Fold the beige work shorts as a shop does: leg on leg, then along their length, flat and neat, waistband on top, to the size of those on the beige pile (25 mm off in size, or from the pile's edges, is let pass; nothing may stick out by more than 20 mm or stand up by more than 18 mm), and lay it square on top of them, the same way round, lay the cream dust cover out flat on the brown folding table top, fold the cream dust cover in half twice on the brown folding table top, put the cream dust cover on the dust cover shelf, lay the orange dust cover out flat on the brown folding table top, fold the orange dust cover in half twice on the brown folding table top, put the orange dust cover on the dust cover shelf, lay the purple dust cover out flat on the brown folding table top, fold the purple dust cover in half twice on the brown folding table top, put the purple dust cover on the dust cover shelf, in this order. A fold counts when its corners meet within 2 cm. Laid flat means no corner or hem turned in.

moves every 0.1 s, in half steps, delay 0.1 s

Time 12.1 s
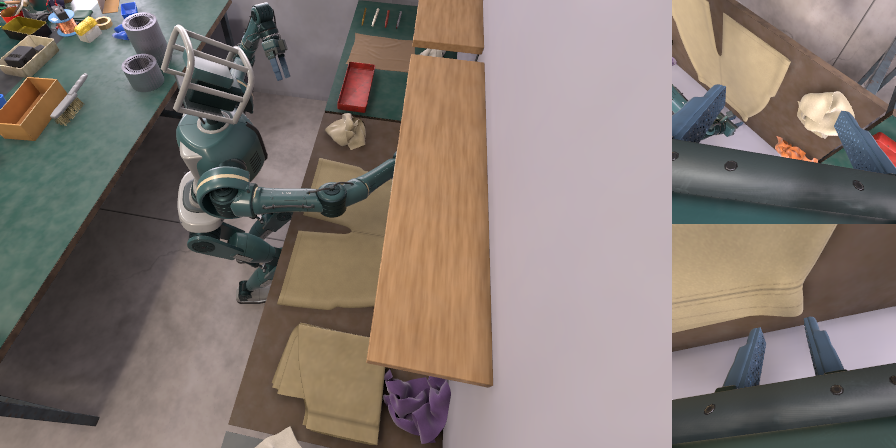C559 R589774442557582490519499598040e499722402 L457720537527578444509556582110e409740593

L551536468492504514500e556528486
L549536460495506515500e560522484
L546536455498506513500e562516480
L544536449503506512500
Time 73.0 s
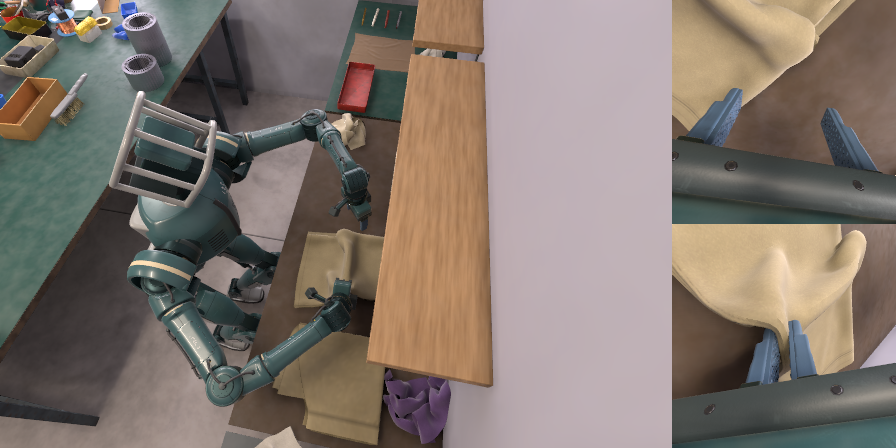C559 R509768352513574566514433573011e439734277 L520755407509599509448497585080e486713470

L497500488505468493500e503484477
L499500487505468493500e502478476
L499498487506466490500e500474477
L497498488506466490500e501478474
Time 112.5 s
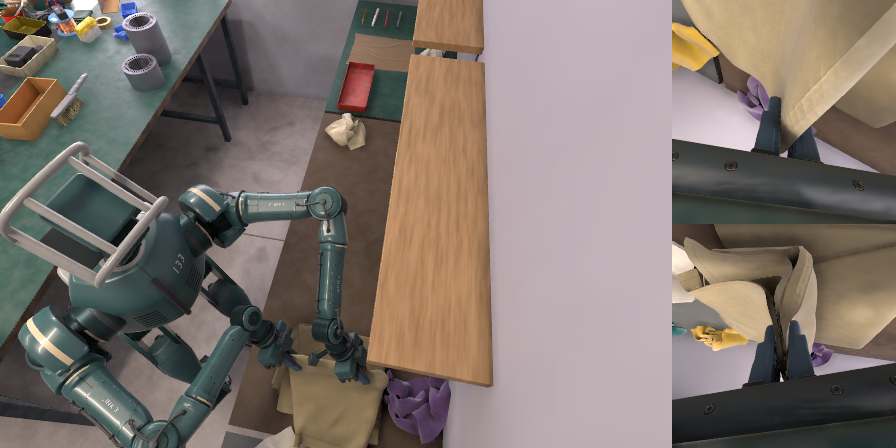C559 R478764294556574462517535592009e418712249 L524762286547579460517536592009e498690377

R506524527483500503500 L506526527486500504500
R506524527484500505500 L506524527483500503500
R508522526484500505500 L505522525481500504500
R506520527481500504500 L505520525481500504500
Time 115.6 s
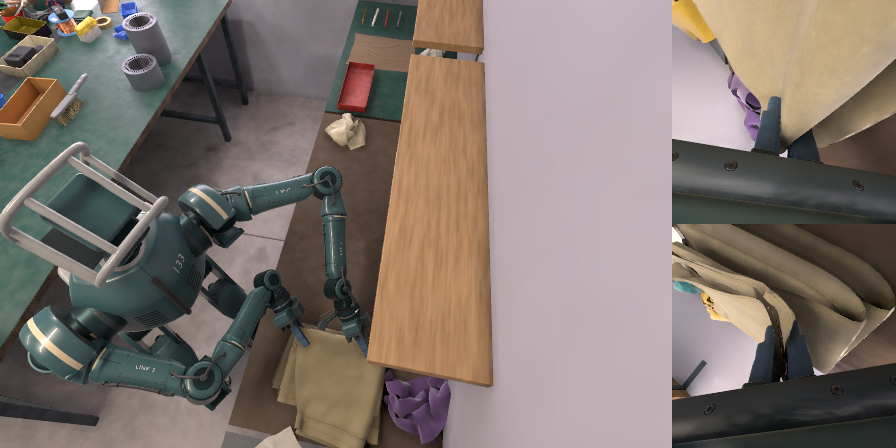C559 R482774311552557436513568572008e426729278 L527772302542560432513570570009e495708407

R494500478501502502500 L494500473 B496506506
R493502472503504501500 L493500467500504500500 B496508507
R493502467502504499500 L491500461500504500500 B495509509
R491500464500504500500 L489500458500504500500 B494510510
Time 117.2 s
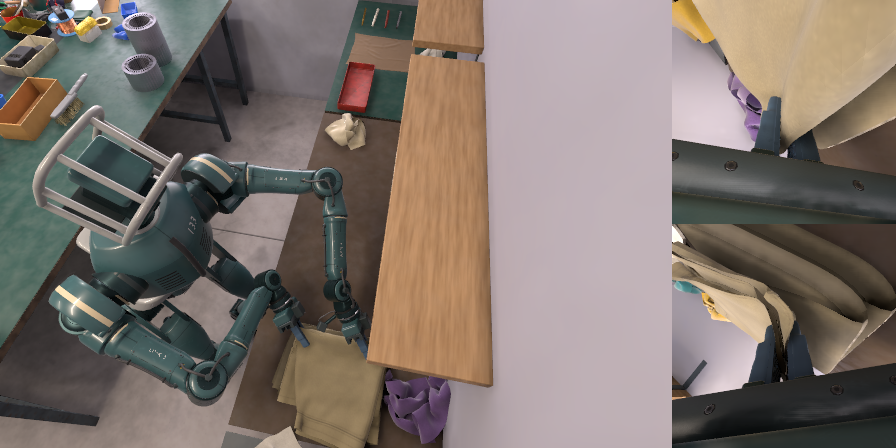C559 R481774310551558436513568572008e428726277 L527772301542561433513570571009e495708406

R488500451502506499500 L487500445500504500500 B492513513
R487502454 L487500450500504500500 B493512512
R489502458500504500500 L489500453500504500500 B494511510
R491502461500506500500 L491500457498504501500e492494458 B494510509
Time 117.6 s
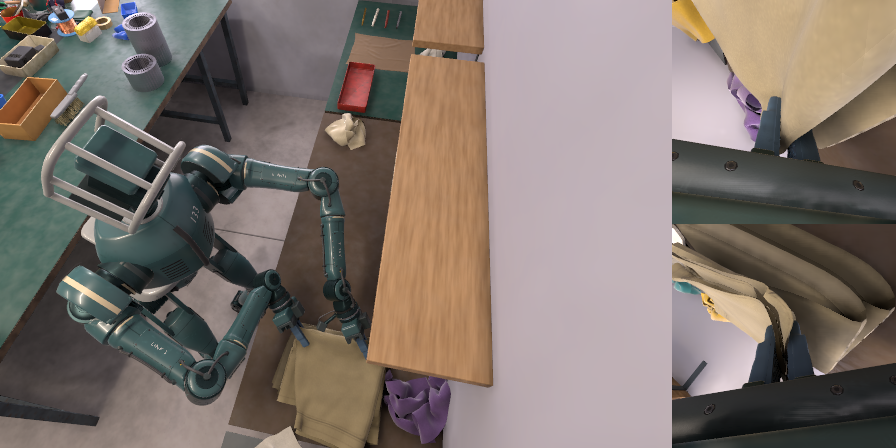C559 R481774310552557437513568572008e428725277 L527772302542561433513569571009e493709406

R492502466e482502476 L490500459498504501500e495494464 B495509509
R491502468501504502500 L492498466499504498500 B496508508
R493502472 L493502472 B496507507
R495500480 L496500477500502500500 B497506505
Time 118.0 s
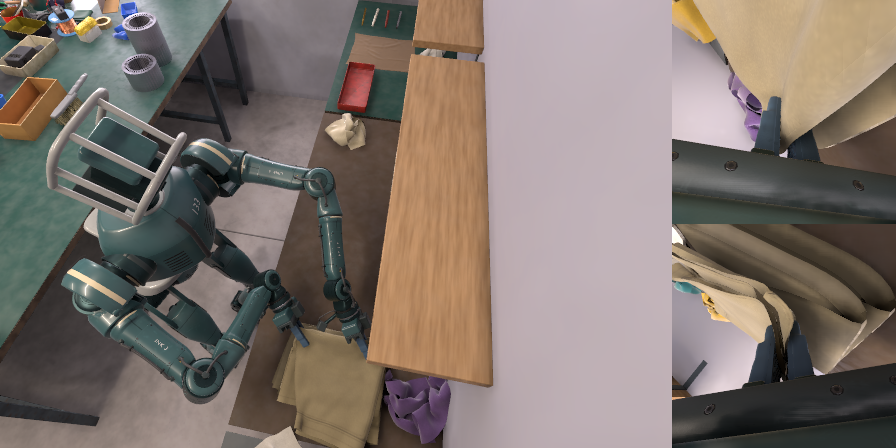C559 R481774310551558436513568572008e427725278 L527772302542560432513570570009e490709406

R495500484500502500500 L494498482 B498504504
R497502488 L497500488 B498503503
hold
hold
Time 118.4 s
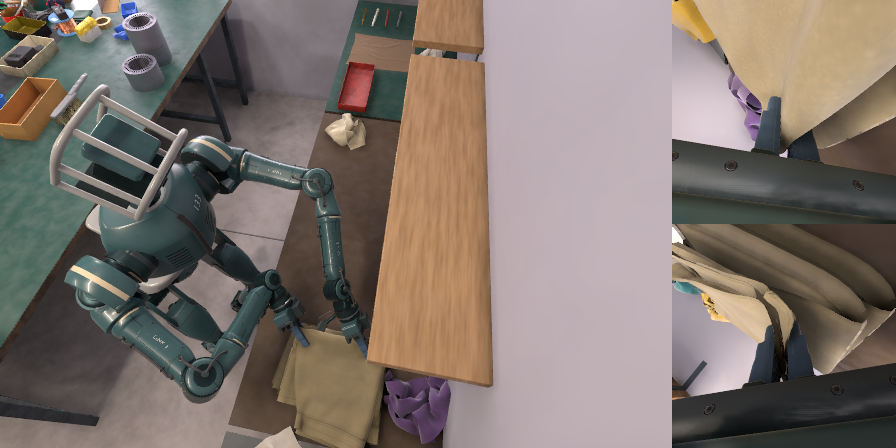C559 R481774310551558436513568572008e426724278 L527772302542560433513570571009e489709406

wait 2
L500500500
hold
L500500500500502500500
hold
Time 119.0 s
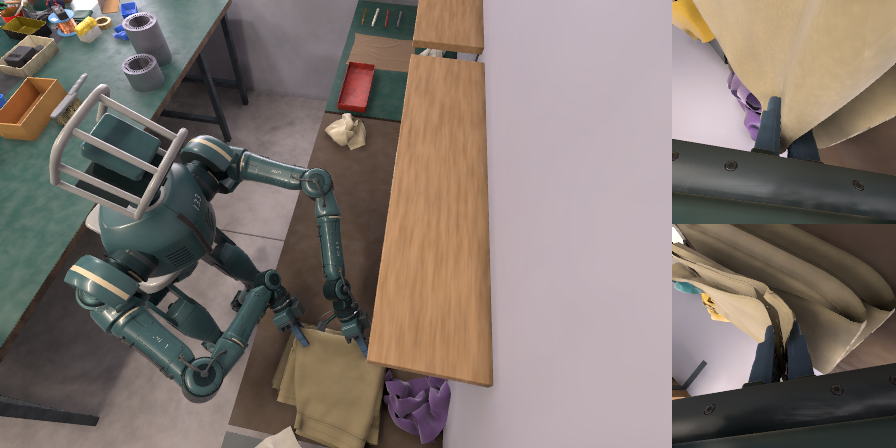C559 R481774310551558436513568572008e426724278 L526772302542560433513570571009e489709406

hold
R500500500500500500500
R500500504 L500500504
R501500506e508488507 L501500509
R502498511500500500500e512482509 L503502512
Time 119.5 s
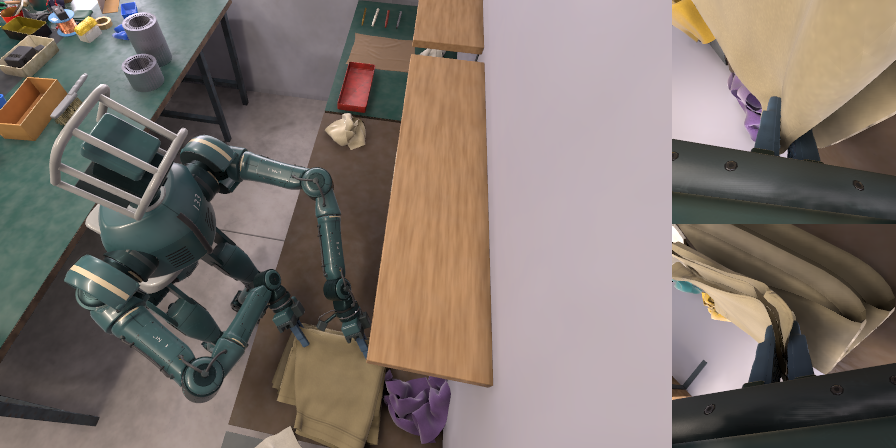C559 R481774311551557436513569572008e427723279 L526772302542560432513570570009e490709407

R502498515500498500500e512486514 L505502516498498501500
R503498517e512486514 L504502519
R502498515500498500500e513484515 L502500520
R502498515e513484515 L503502517500498500500
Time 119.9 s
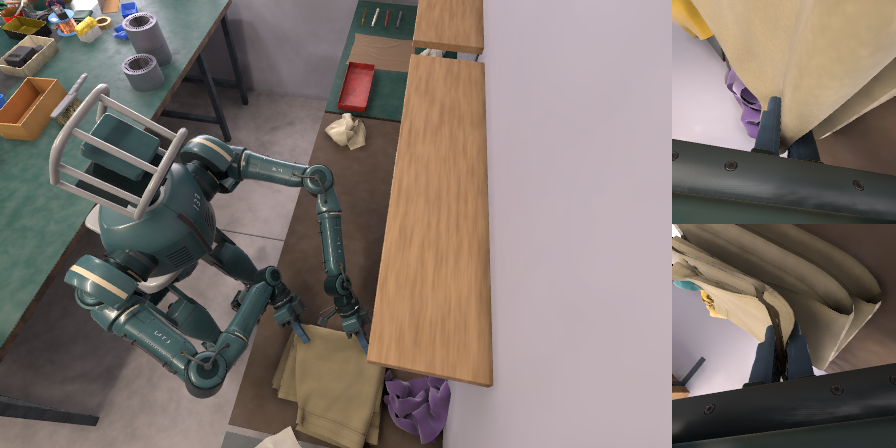C559 R482773314552557436512569571008e430720282 L527773306542560432512570570009e490709411

R504496514497498499500e513482515 L503502517
R503496512e512488516 L502502515
R503498512e510488513 L503502512498498501500
R502498508e509486511 L502502511
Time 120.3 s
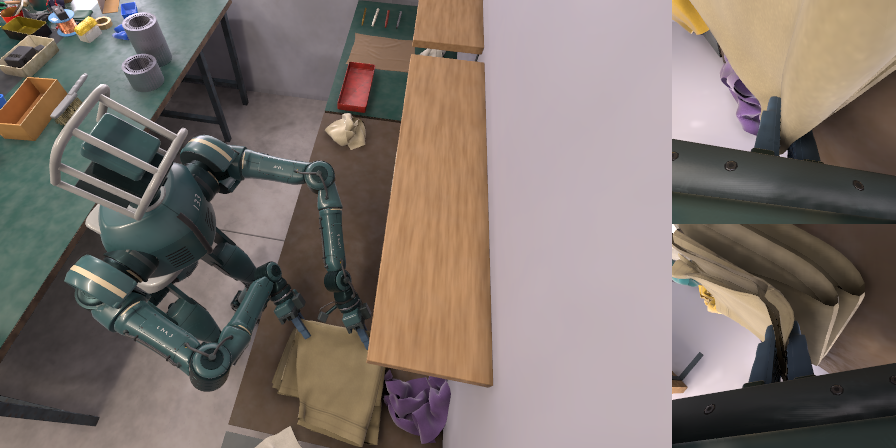C559 R482773317553556436512570570008e432717285 L527773309543560432512570570009e491710414

R501498506e508484509 L502502508
hold
L501500502
hold
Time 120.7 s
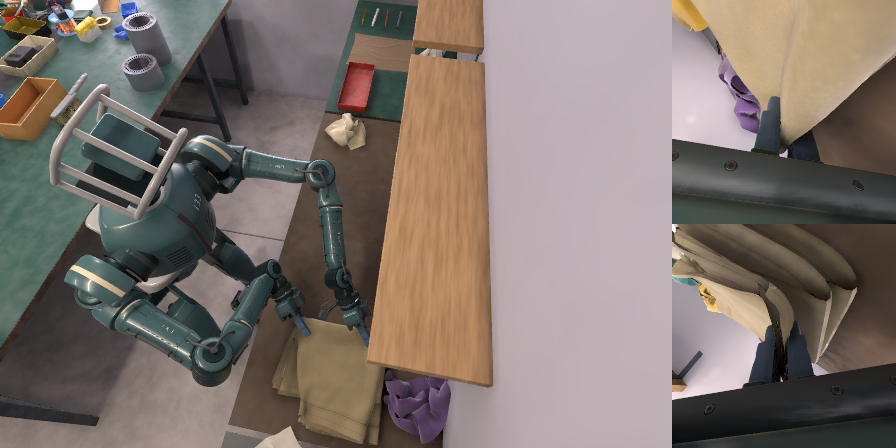C559 R482772318553556436512570570008e433715286 L528773310543560432511571570009e491710415

hold
R499498498500500500526 L499498498500500500526
R500494496e503480501 L500496496
R500494496e505476504 L499494494
R499494494e503476501 L498492492
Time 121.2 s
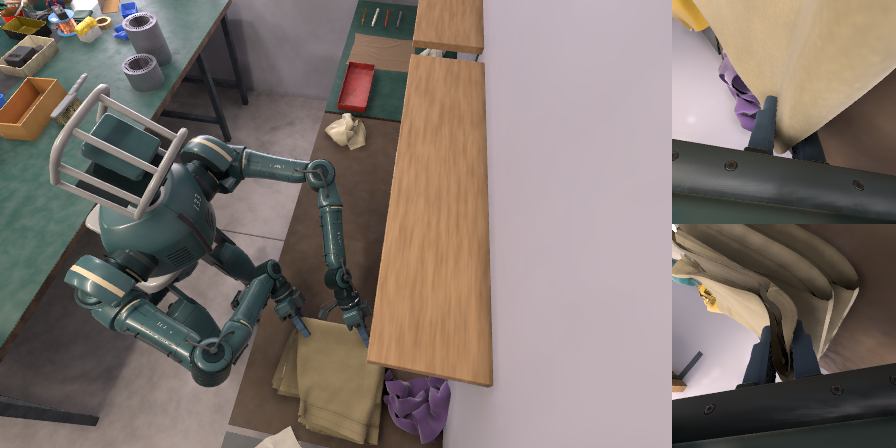C559 R482772317553556436512570570029e434712286 L528772310543560432511571570029e491709414

R499494494e501478497 L498494492
R499492494e501484502 L499494494
Re500492500
hold
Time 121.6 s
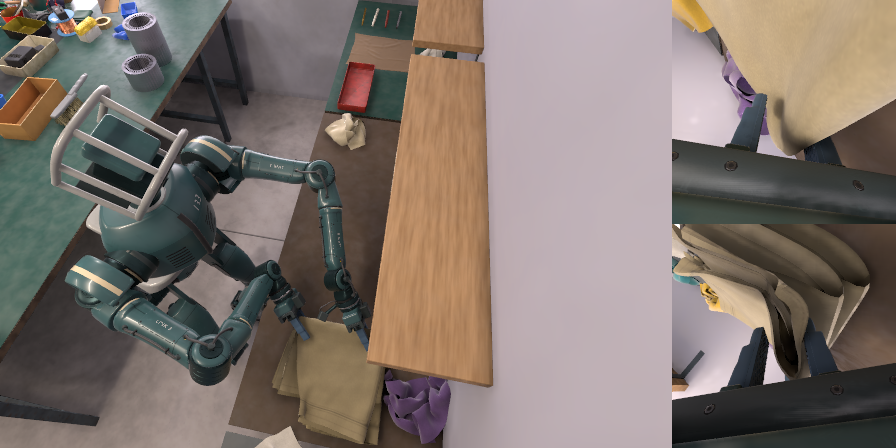C559 R482770316553556436512570570034e434708286 L527771309543560432511571570035e491708413

hold
L500498500
hold
hold
hold
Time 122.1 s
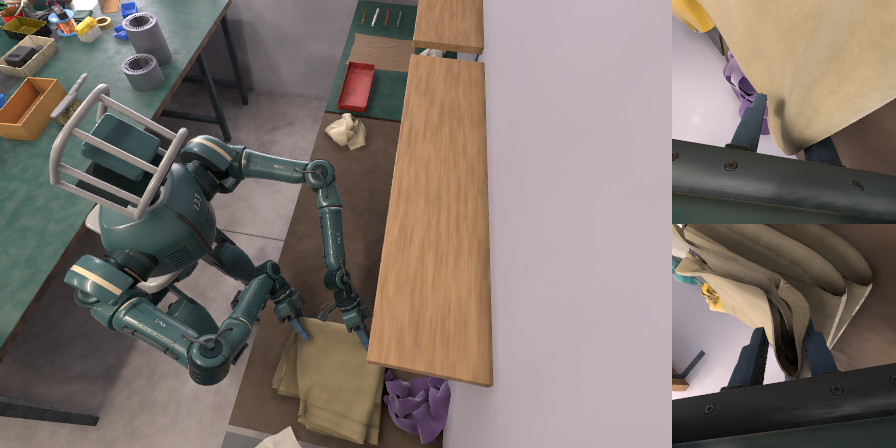C559 R482770316553556436512570570034e434708286 L527771309543560432511571570035e491709413

R501500509e506492510 L501500509
R502498520e512484521 L502498520
R502494531e519482533 L504496530
R501494538 L502494536
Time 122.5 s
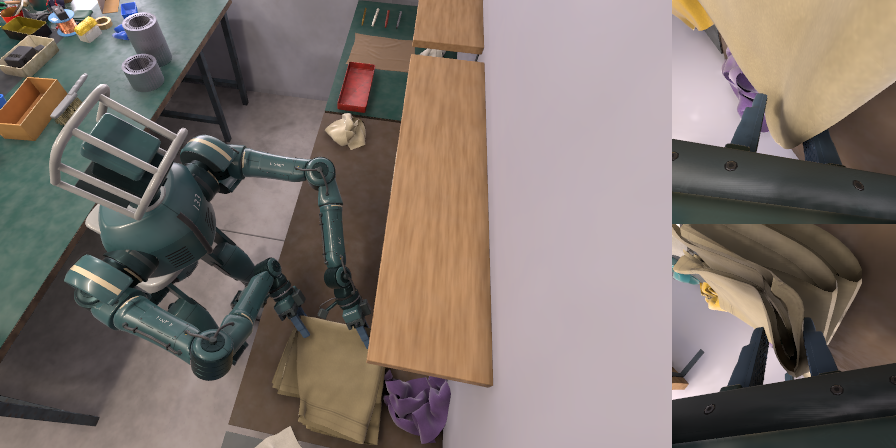C559 R482770320553556436512570570034e436706290 L528771312543560432511571570035e491708417

R502492540 L501490538
R501490541e518460552 L501488541
R500486539e518448554 L500486539
R499480538e512468544 L497484539
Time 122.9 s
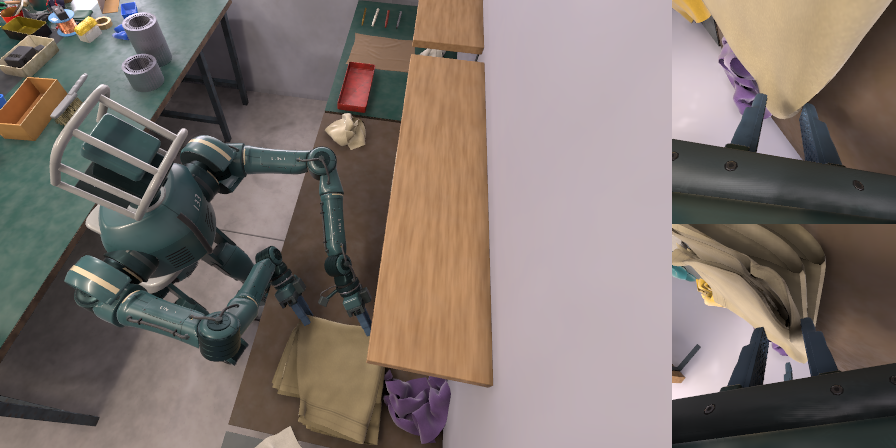C559 R482768328553556436512570570034e440700300 L527768321543560432511571570035e492706426

R495478535e507488528 L497478534
R493476532 L495476531
R494472529 L494472529
R493470525 L492470526
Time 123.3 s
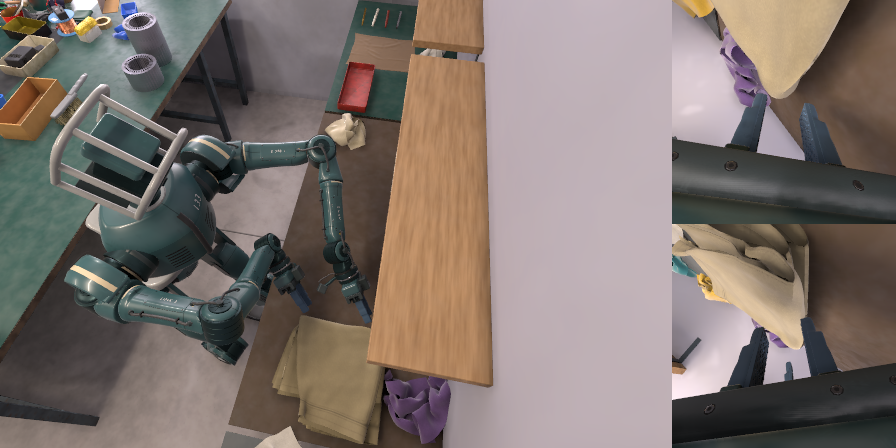C559 R481761336553556436512570571034e441697305 L526762329543560432511571570035e491702434

R490470519e500474516 L490470519
R490472515e498458520 L492472514
R494480510 L492480509
R497486506 L495486507
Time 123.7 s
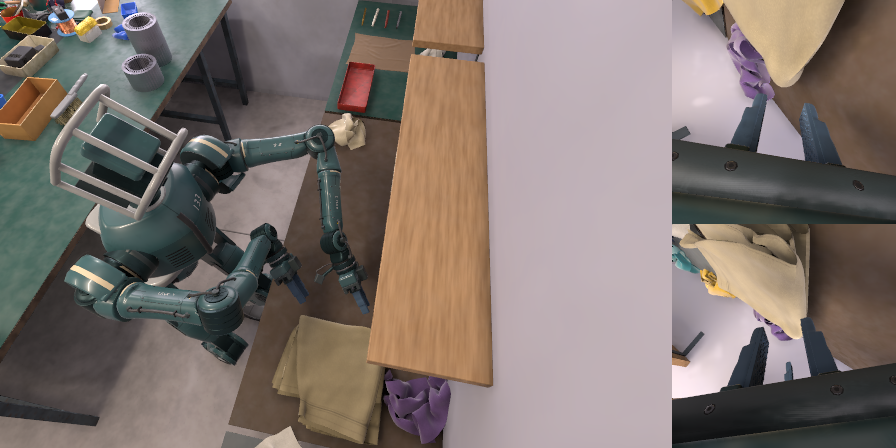C559 R479756339553556436512570570034e440691309 L524757332543560432511571570035e490698439

Le498486501
L498498501
R499500498
hold
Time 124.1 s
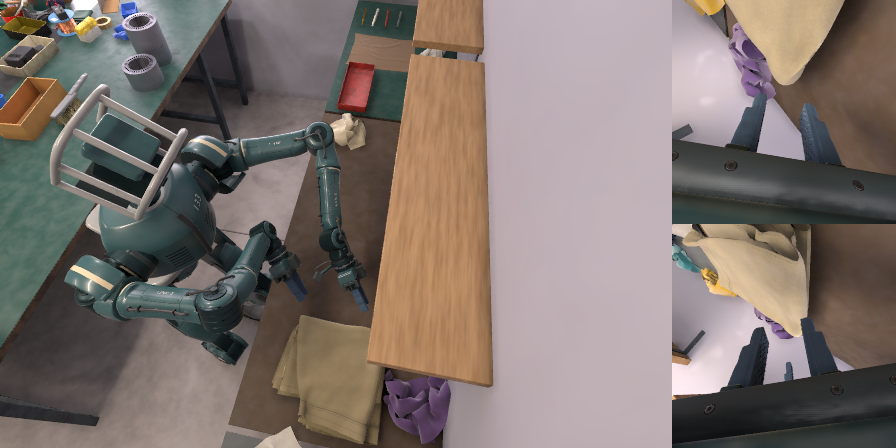C559 R479756339553556436512570570034e440690309 L524756332543560432511571570035e490697439

R500498500500500500540 L498498501502500499516
R500490500504500500540e496484498 L492492514505502501500
R499478498511500498540e490470487 L485482530511504503500
R499466494516500495540e483458475 L476474551516506504500
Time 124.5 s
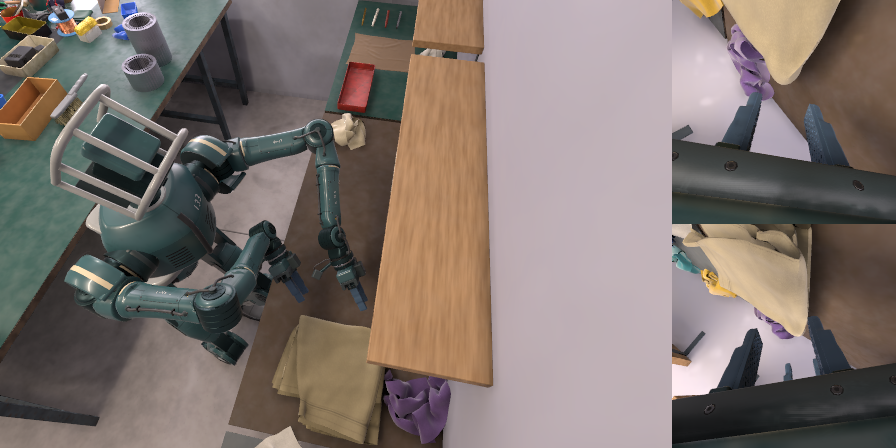C559 R479753339553558438512567573056e439687308 L522754335541563434511568572051e489692441

R497462488519502496540e479460464 L471470565522508506500
R497460483520502498540 L471470577523510508500e474460559
R497462479520502498536 L474472582522510506500e473480569
R499464478519500496500 L475478584522508506500e472490567
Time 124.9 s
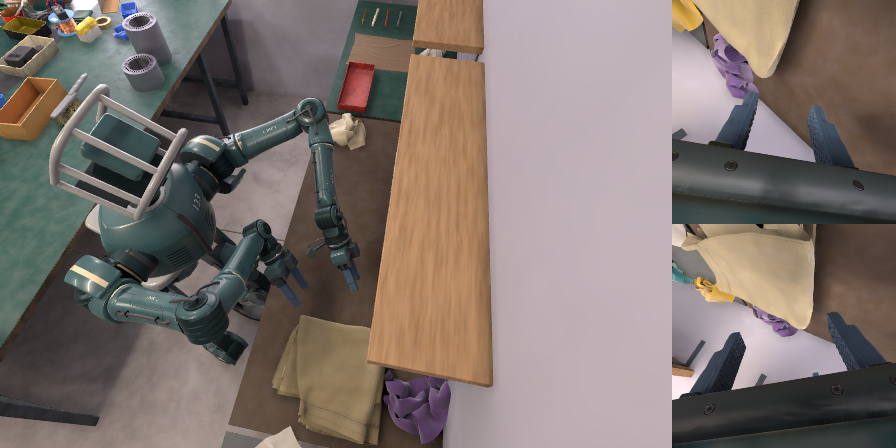C559 R478745336554565446514556582092e434680298 L516748351534574443514557581051e484683453

R497466474519500496500 L474478582520508507500e472504567
R496466472517502497500 L475480584520508507500e470512568
R496468472515502498500 L478482586519508505500e467512563
R495470471517502497500 L481482587520506507500e464506558
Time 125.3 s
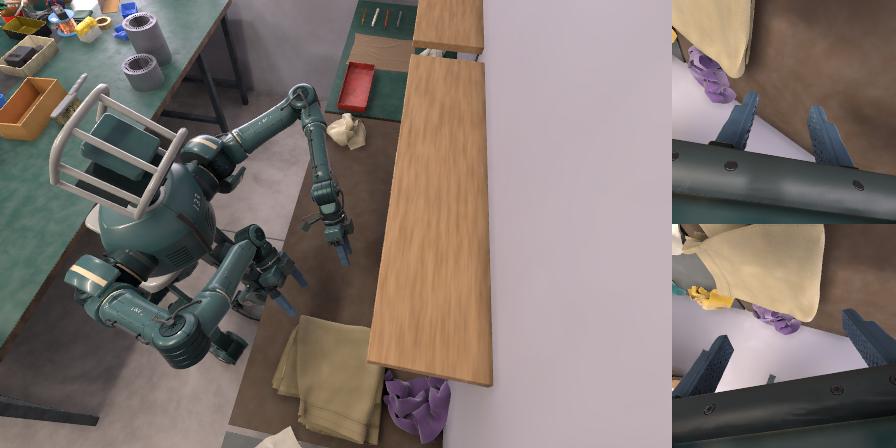C559 R478738330555571455516544588110e428677286 L510743369528583452516545588051e476685467

R495470468518500494500 L483482586521504509500
R496472465516500495500 L481486587522504510500
R495474464517500497500 L483488591520502511500
R494476462517500497500 L486488591519502510500
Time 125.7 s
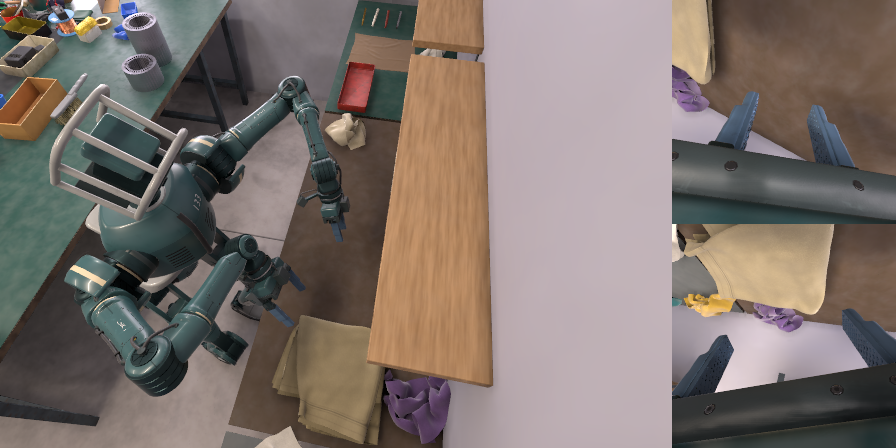C559 R477731322557574464517532593110e418676274 L506740388521591464516533593051e468688478

R494476457515500498500e453518446 L488490590519502510500
R493478456514500496500 L489490589519502510500
R493480451514500496500 L490490591519502510500
R491478452512500497500 L490490591517502509500
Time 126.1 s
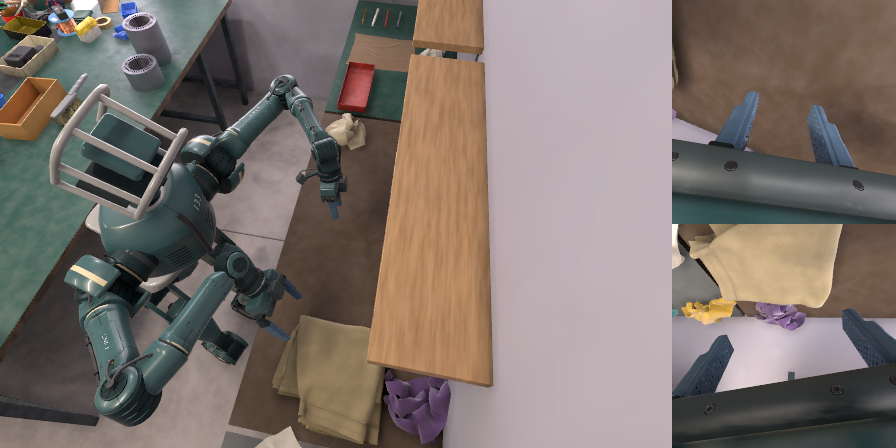C559 R475726313558577473517520596110e407680262 L503737407513596476516522596051e461694487

R491478452512502497500 L491490593517502509500
R493478451512502497500 L491492593518502508500
R491480448513500499500 L491492593518502508500
R492480449512500497500 L493492592516502507500
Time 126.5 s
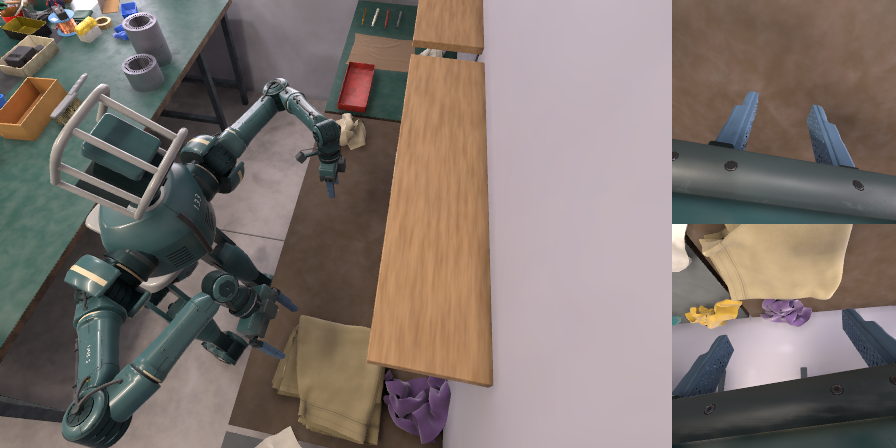C559 R473722302559578481518510598110e394683254 L500735427507599487517512598051e454702493

R493482451512500497500 L494492589516502507500
R492482454511500498500 L495492584516500507500
R492486458511500498500 L495494572513500506500
R494490469 L497496555509500504500
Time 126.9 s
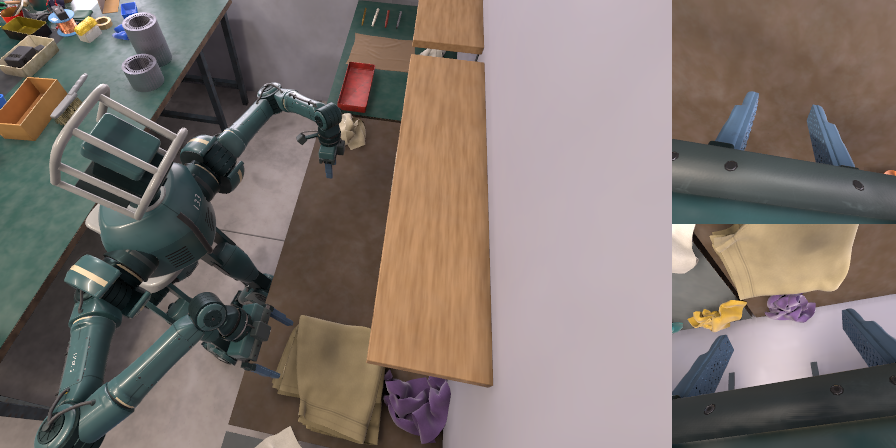C559 R472718292561579488518502598110e384687249 L498734444502600496518503598051e448708496

R497492479503500498500 L500498539506500503500
R498496489 L500500521505500501500
L500500507
hold
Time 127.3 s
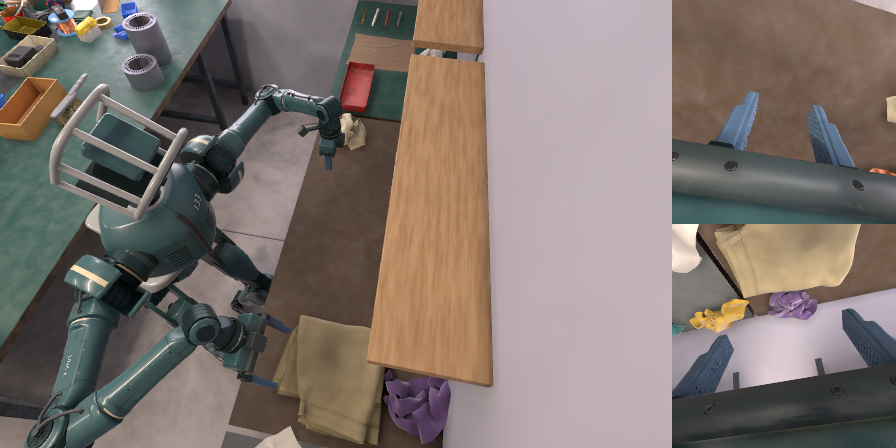C559 R471717289561578489518500598110e381688248 L498734449501600500518500598051e447709496

hold
R507510492501500502460
R515520482501500502460
R523534468501500502460e499508498
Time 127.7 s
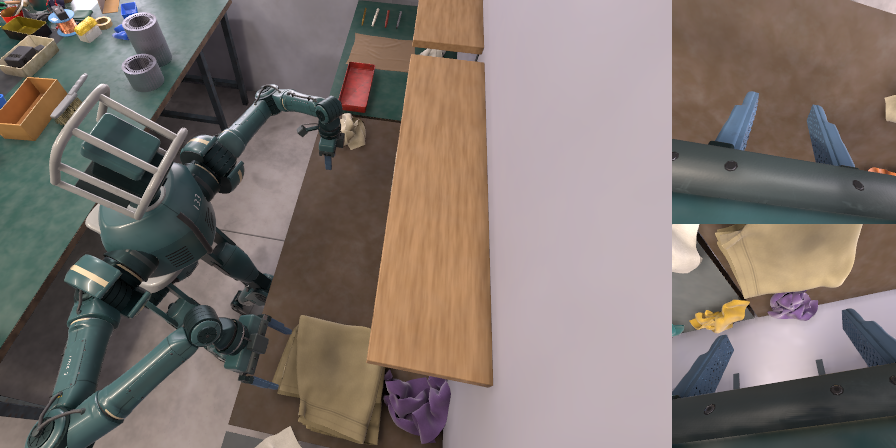C559 R473719287561579489518500598101e381689248 L498733450501600500518500598051e447709496

R528542461501500502460e501514497
R529546458500502500460
R529548458500502500460
R527548459501500502460
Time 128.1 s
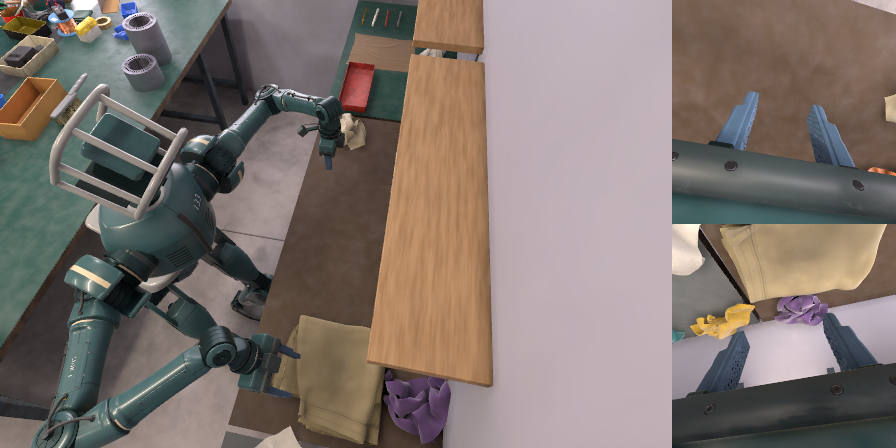C559 R479729278560579489519499598065e382693248 L498733449501600500518500598051e447709496

R528550461501500502460
R528552465501500502460
R528554468499500503460
R528556472499500503500
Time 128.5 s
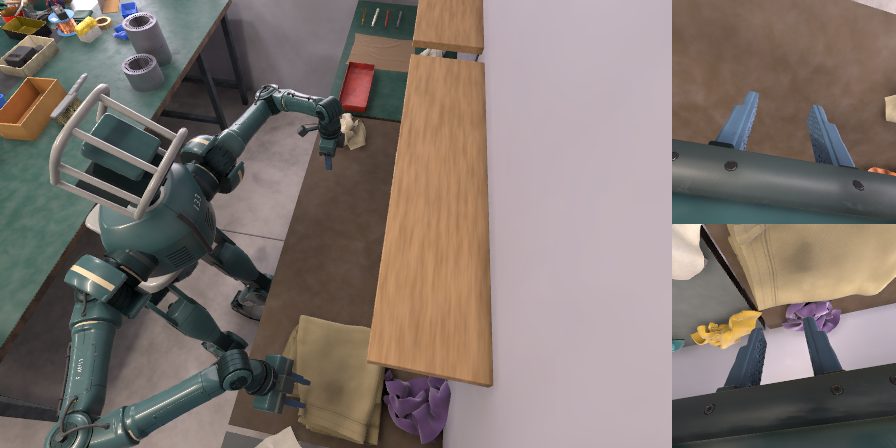C559 R486740271558581490518499598029e385698248 L498733449501600500518500598051e447709496

R527558475502500503500
R524560474500500504500e522512506
R522560478500500504500e525512507
R520552482500500504500
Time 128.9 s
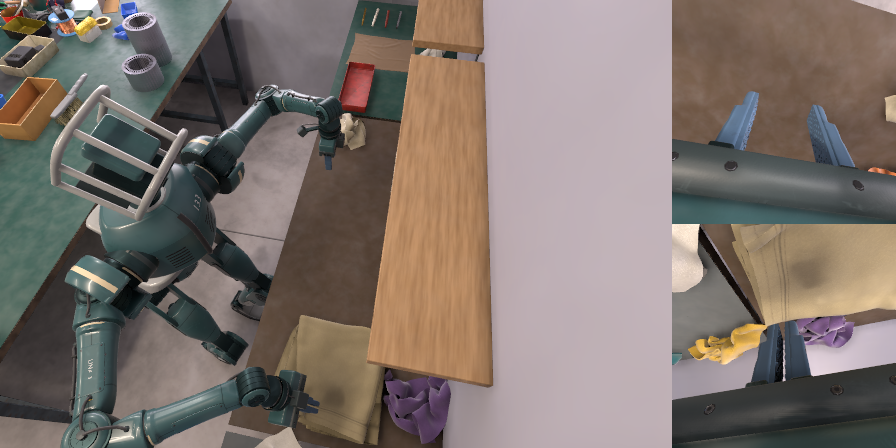C559 R491753265555583490518499598005e390701249 L498733450501600500518500598051e447709496

R514548488500500504500
R509540492502500503500
R507528496502500503500
R503512498
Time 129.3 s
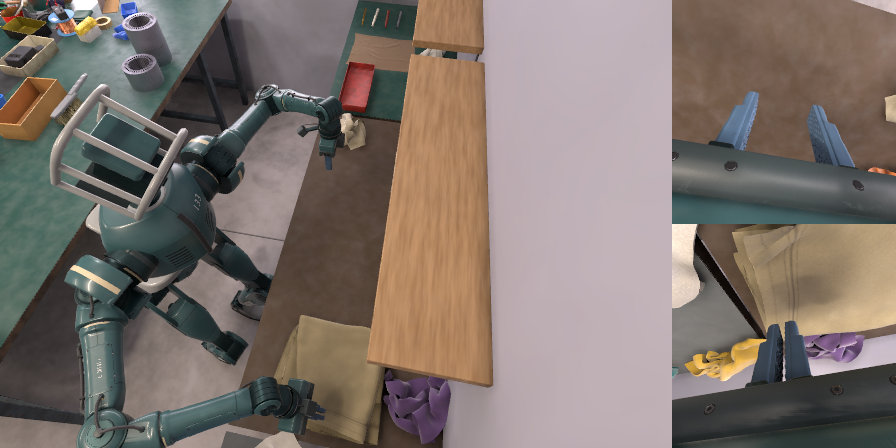C559 R494762263553585491518499598005e393705250 L498734449501600500518500598051e447709496

R500504500
hold
hold
R500508500
R498516501
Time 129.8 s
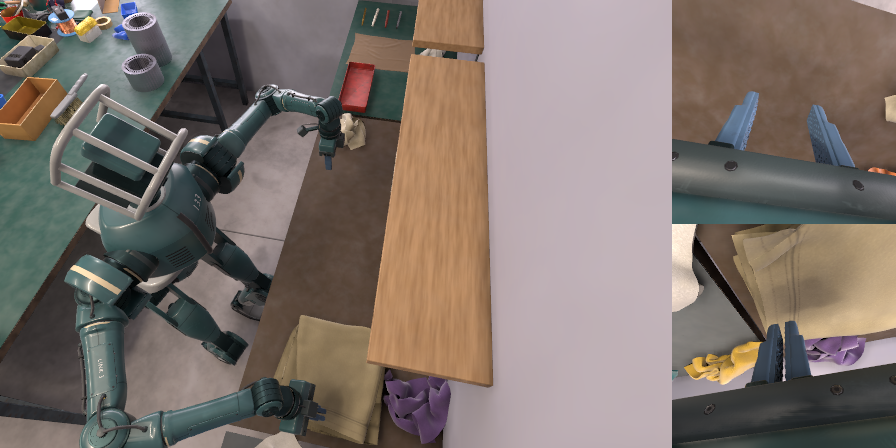C559 R494763263552585491518499598005e393705250 L498733450501600500518500598051e447709496

R497526502
R497532502499500498500
R498534504
R498528504
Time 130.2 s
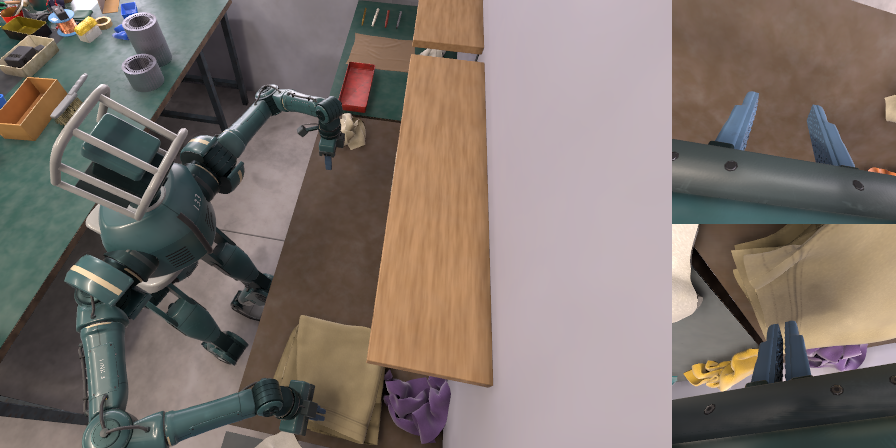C559 R493769264553584491518499598005e393708250 L498733450501600500518500598051e447709496

R498522501
R498516501
hold
hold
